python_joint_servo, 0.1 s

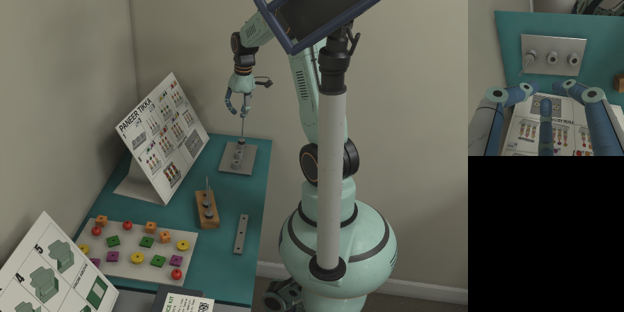R joints 40 15 106 7 52 -122, 343 -292 197, 1 0 -100, 22 98 0, 21, tips 0 -19 147, 16 9 146, -16 9 146. Torso joints 269. Base. Camera -152 996 978, 30 -76 -58, -92 -39 4
arm.servo_j([0.706, 0.260, 1.854, 0.124, 0.910, -2.129])
arm.gripper.move(0.021)
arm.move_thumb(0.000, -0.019, 0.147)
arm.move_index(0.016, 0.009, 0.146)
arm.move_middle(-0.016, 0.009, 0.146)
torso.move(0.269)
base.move(0.000, 0.000, 0.000)

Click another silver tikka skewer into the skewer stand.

arm.servo_j([0.616, 0.186, 1.970, 0.109, 0.867, -2.088])
arm.gripper.move(0.022)
arm.move_index(0.016, 0.010, 0.146)
arm.move_middle(-0.016, 0.010, 0.146)
